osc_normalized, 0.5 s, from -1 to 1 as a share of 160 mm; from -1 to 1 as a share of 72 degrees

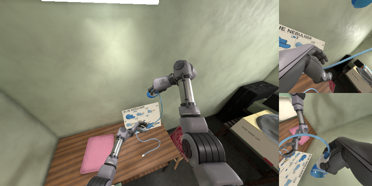R 723 -47 640, 44 19 -88, -31 95 5, 27, tips 15 29 124, 23 72 125, 5 71 125, -12 43 56, -28 40 51. L 671 -10 288, 7 -95 -29, -100 -7 -1, 37, tips 15 -21 124, 23 -73 125, 5 -73 125, -13 -73 122, -33 -73 109. Base. Head 6 40. Camera 245 9 1028, 76 8 -64, 10 -99 0

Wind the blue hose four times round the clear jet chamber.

[0.000, 0.000, 0.000, 0.000, 0.000, 0.000, 0.74, 0.000, 0.000, 0.000, 0.000, 0.000, 0.000, 0.000, 0.000, 0.000, 0.000, 0.000, 0.000, 0.000, 0.000, 0.000, 0.001, -0.016, -0.003, 0.000, 0.000, 0.000, 0.53, -0.003, -0.031, -0.003, -0.003, 0.036, -0.002, 0.000, 0.058, -0.001, 0.004, 0.053, 0.000, 0.010, 0.054, 0.000, 0.000, 0.000, 0.000, 0.000, 0.000]
